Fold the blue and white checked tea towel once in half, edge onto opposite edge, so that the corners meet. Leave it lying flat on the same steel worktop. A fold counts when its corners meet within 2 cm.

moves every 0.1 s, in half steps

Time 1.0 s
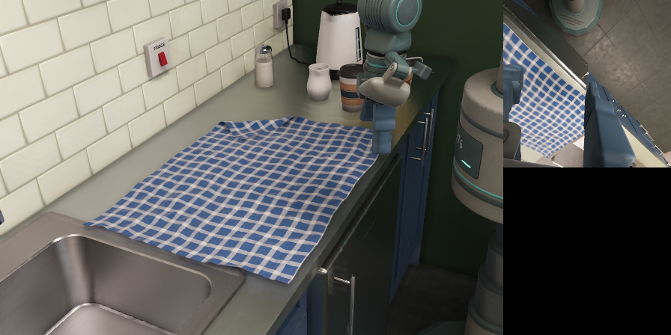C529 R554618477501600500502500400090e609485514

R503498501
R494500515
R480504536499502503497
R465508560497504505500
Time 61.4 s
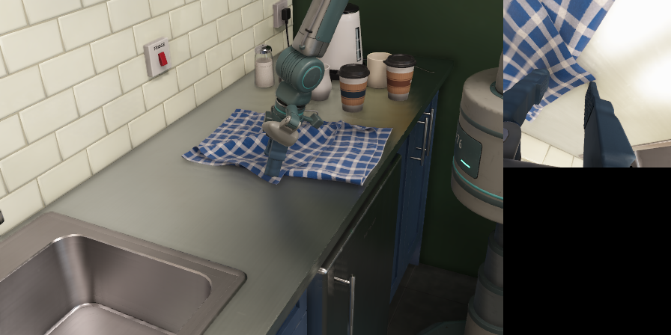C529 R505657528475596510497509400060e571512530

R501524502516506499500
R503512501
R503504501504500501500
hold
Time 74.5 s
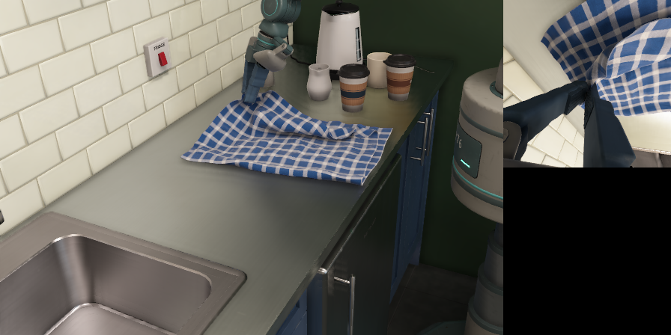C529 R492641601464593497540513409002e577512574

hold
hold
hold
hold
R497510511
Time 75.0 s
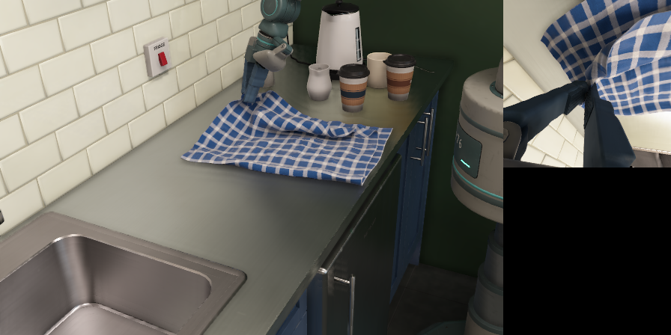C529 R492640600464593497540513409002e577512574

R489522525
R483538537
R481546544
R487552542
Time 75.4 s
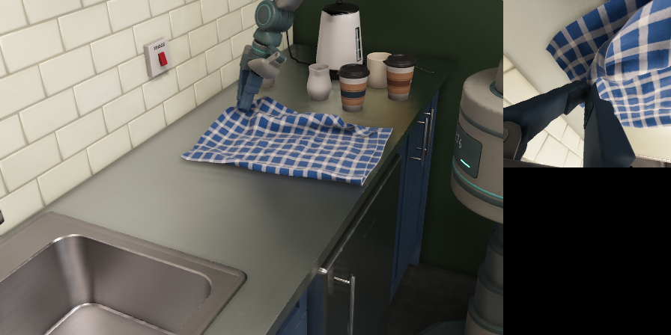C529 R488649609464593497540512409002e573520579

R491550537
R495542529
R498530520
R501516510
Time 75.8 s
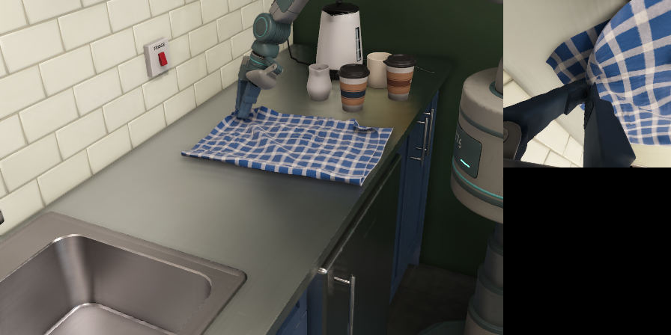C529 R486658615464593497540513409002e570529584

hold
hold
hold
R501498497500500500518
hold
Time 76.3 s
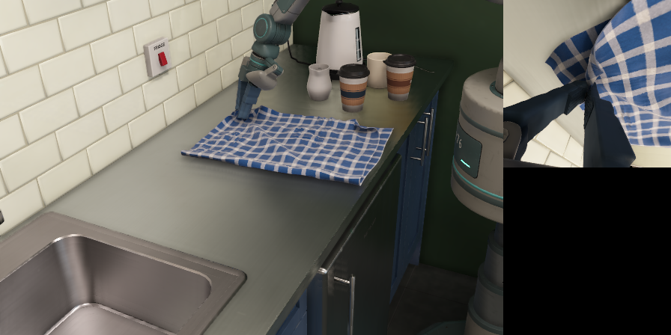C529 R487658615463593497540513409006e570530584

hold
hold
R504496499500500500515
hold
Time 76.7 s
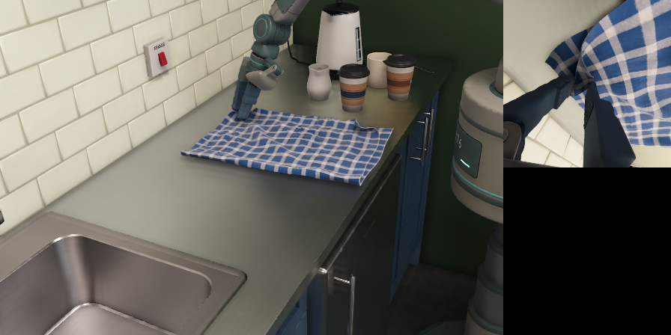C529 R487658615464593497540513409034e570530584

hold
hold
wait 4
R499494511
R495492525
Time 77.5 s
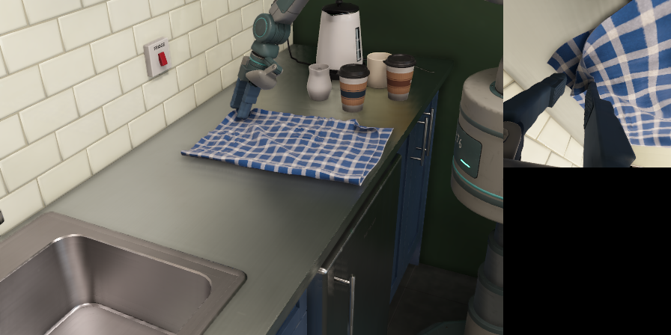C529 R486658617464593497540513409035e570530585

R492494534
R492494532501500502497
R489494531501500502497
R490494528500500500497
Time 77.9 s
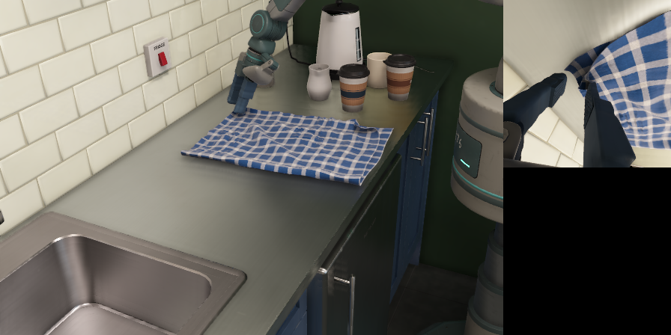C529 R484657624463593497540513409032e570534588

R496496518500500500497
hold
hold
hold
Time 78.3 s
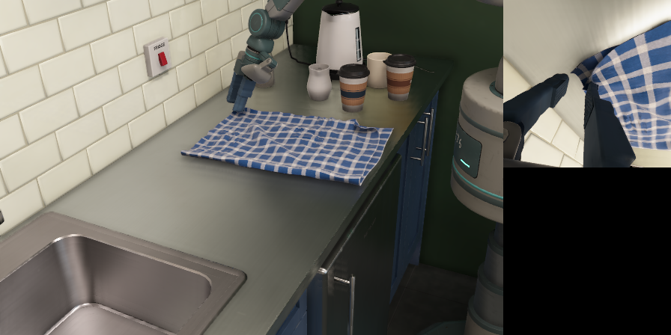C529 R483657625463593497540513409032e570535589

hold
hold
R499498511
R495498523
R494498532
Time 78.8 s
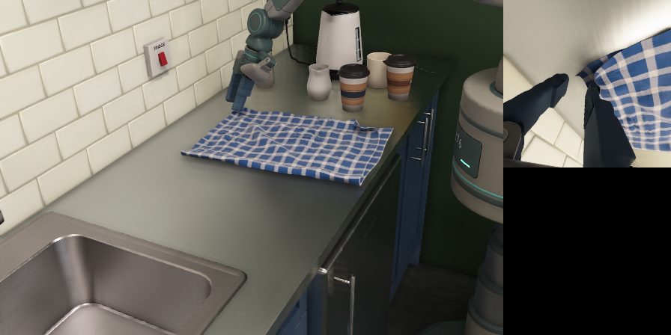C529 R482658629463593497540513409032e570537590

R494498532
R494498532
R493498530502500499497
R493498530502500499497
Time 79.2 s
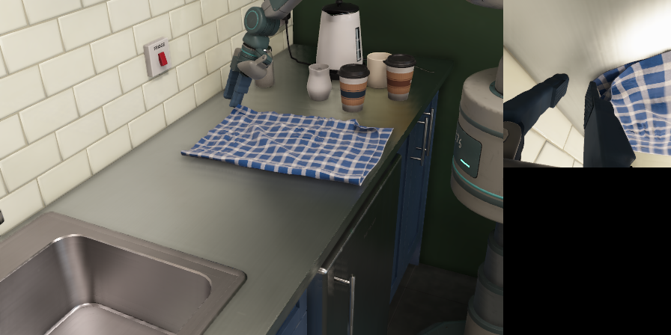C529 R480658636464593497540513409032e569542594

R495498525
R499498515501500502500
R502496506
hold
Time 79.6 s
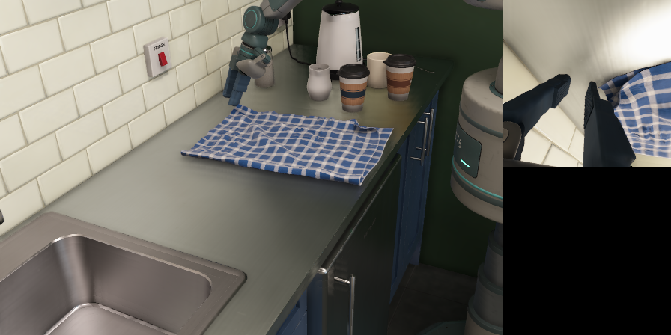C529 R480658639463593497540513409029e569545595

hold
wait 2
R505474496500502500500
R510450492497504499504
R530434477497510497500
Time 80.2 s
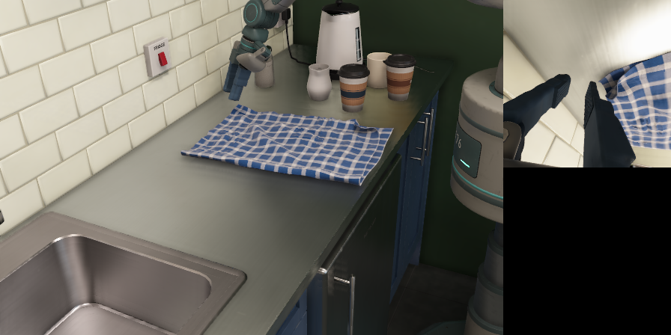C529 R481652638464593497538512408029e570541595

R552438460494516494506
R560446451491518492500
R555458457491516492500
R536476474494510494500
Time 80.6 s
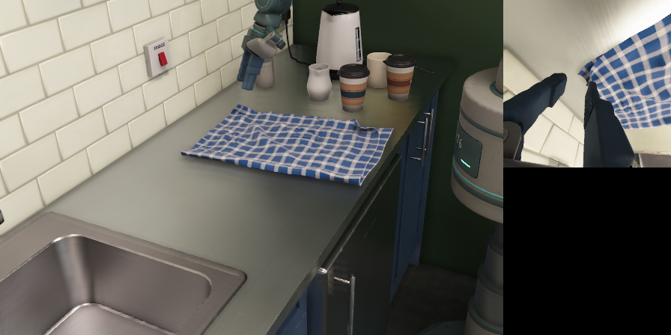C529 R492642629467594497528506404035e576525590

hold
hold
R501498497
R502498493
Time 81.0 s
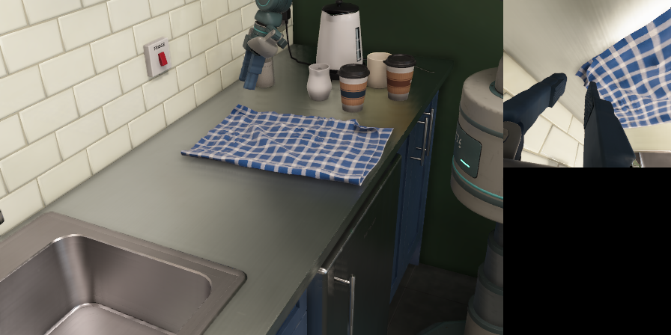C529 R492642629469595496527505404035e577523589

R501504479498498494500
R501512464496494489503
R501520453496492487500
R503520451496494487500
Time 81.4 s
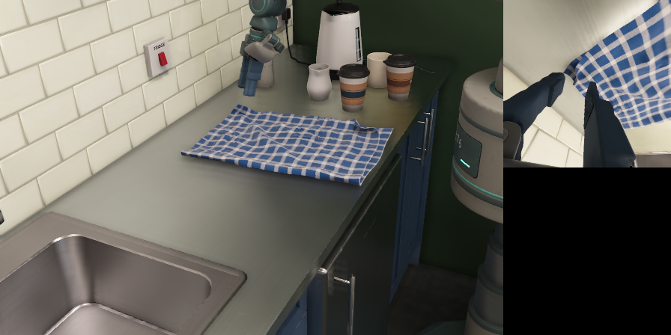C529 R492646622476597492531500405038e574525587

R503518451493494485500
R503518451493494485500
R501522453493492485500
R500524456496492487500
